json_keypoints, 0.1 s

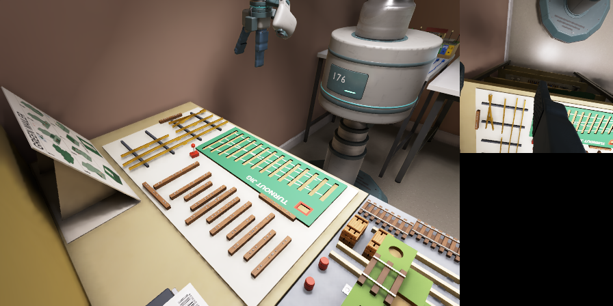R 432 -154 875, 0 0 -100, -5 100 0, 90. Base. Camera 962 479 1126, -43 -67 -60, -83 56 -2
{"arm": {"points": [432.7, -153.2, 995.0, 434.7, -208.6, 875.2, 429.5, -98.7, 874.8]}, "base": [0.0, 0.0, 0.000]}

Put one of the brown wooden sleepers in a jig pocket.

{"arm": {"points": [447.8, -101.8, 978.8, 451.0, -156.1, 858.5, 443.9, -46.3, 859.1]}}
